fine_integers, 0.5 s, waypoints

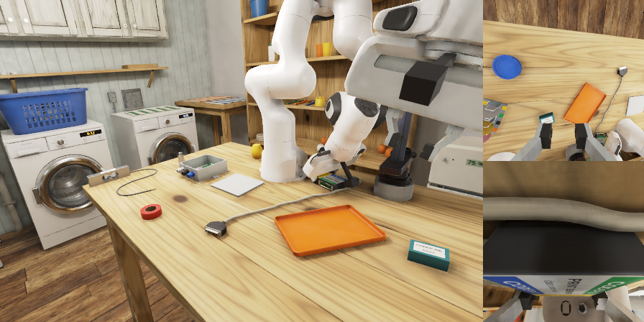R 32 -202 28, -17 -47 -86, 94 -34 0, 65. L 450 100 284, 13 -24 -96, -7 -97 24, 26. Camera 811 155 383, -69 -65 -33, -67 74 -7
3154,-20197,2809,22747,15940,-6149,6479,44970,10028,28382,28915,-715,2020,2619

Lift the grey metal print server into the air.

7796,-19123,6150,23704,15312,-5903,5479,44508,10072,28627,28915,-712,2020,2619
